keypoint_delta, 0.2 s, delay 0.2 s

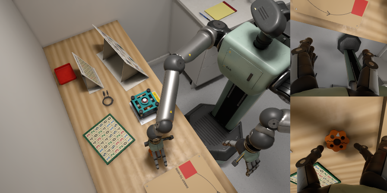R 15 1175 364, 2 100 -2, 29 -2 -96, 82, tips 0 -51 145, 23 103 129, 0 49 147, -23 103 129. L 368 946 254, 0 100 0, -60 0 80, 126, tips 0 76 145, 23 -74 147, 0 -74 147, -23 -74 147. Base. Camera 1222, -3 86 51, 100 4 0

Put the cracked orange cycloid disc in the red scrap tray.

R500505501497501503501500494t500499500i500500500m500500500r500501499 L500500501 B500500500
